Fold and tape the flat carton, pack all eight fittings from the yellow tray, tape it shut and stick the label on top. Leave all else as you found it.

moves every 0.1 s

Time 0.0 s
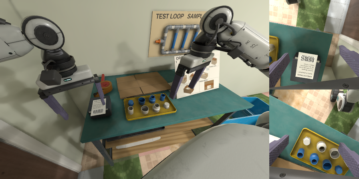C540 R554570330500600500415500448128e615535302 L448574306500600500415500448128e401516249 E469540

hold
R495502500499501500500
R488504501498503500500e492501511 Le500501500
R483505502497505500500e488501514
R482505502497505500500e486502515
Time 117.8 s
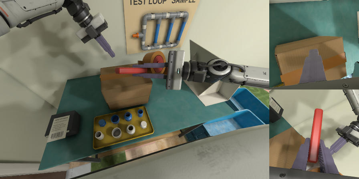C550 R496556323404517522500420560022e628536275 L468564366541590515588456520000e424511283 E486550

R540526499485500491500
R537528500485502490500
R534530500486504490500
R532530500486505490500
R530530500486506489500
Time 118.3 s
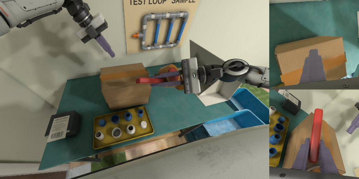C550 R518573322410540518492444582022e633534261 L468564366541590515588456520000e424511283 E486550

R528530501487507489500
R526529502488507489500
R526529501487507489500
R526529500487507489500
R526529500488507490500
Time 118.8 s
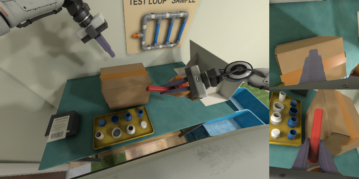C550 R532589323423561517495468595022e634532258 L468564366541590515588456520000e424511283 E486550

R526529500488507489500
R526529499487507489500
R525528499487507489500
R526530499488507489500
R525534500488506489500
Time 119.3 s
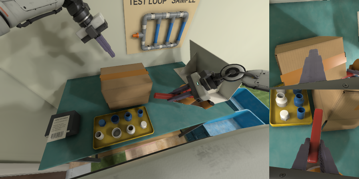C550 R546606323437577509505492600022e634533260 L468564366541590515588456520000e424511283 E486550

R520539501490505491500
R512543504494503494500
R506540504
R502532503
R501522502
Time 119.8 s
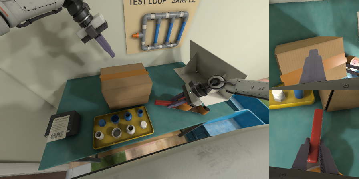C550 R550627324442581505508500600022e631538268 L468564366541590515588456520000e424511283 E486550

R501514501
R501509500
hold
R500500500
hold
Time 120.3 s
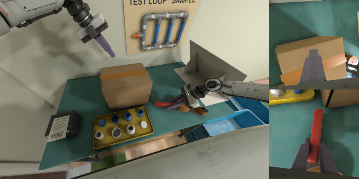C550 R551630325443582505508500600022e630539270 L468564366541590515588456520000e424511283 E486550

hold
R500501500500501500538
hold
R500501500500500500500
hold
hold
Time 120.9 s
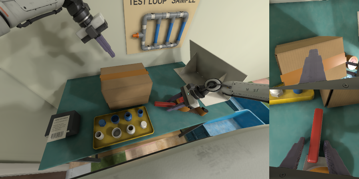C550 R551630325443582505509500600059e630539270 L468564366541590515588456520000e424511283 E486550

hold
hold
hold
R500493500
R500480499
R500467498499500500500
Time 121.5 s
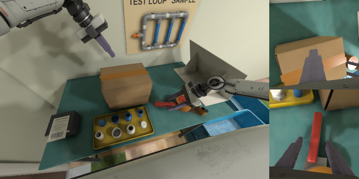C550 R551624324443582505509500600060e631538268 L468564366541590515588456520000e424511283 E486550

R499457496498501500500
R498460497495503501464 L497501498498498498535
R495474501490505501500 L491504493494494494500
R493488506486507501500 L487507489492492491500
R492494508484508501500 L486508488491491490500
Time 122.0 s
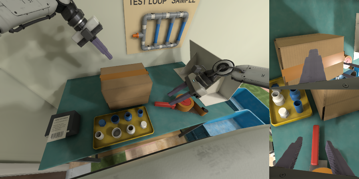C550 R549610325442582496518517597050e631536268 L464566362549587511581450531004e418512282 E486550

R492496509484508501500 L487506488491491490500
R492497509484508501500 L487506488491491490500
R492497509484509501500 L487506489491491491500
R492497509484509501500 L487506489490492491500
R493497509484508501500 L487506489491492490500
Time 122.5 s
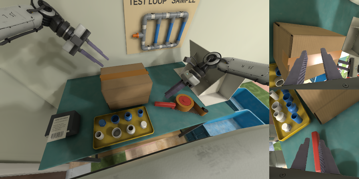C550 R544608330439577481532546583024e625541279 L457570356562578507564444553035e406517278 E486550

R493496509484508500500 L487506489491491490500e481507492
R492496509485509500500 L487507489491491491500
R492497509485509501500 L487506490491492491500
R492497509484509501500 L488507490490492490500
R492497509484509501500 L489508491490492491500
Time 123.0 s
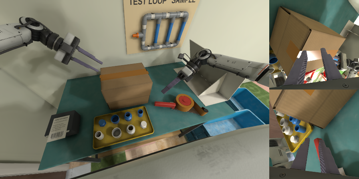C550 R540605335434568469543569559024e618544289 L450573351575566506543446572035e396522272 E486550

R492497509485509502500 L490508491490492491500
R493497509485509502500 L491508491490492491500
R493497509485509501500 L492509491490492492500
R492498509485509502500 L492510492489492492500
R492499509485510502500 L493510493489492491500
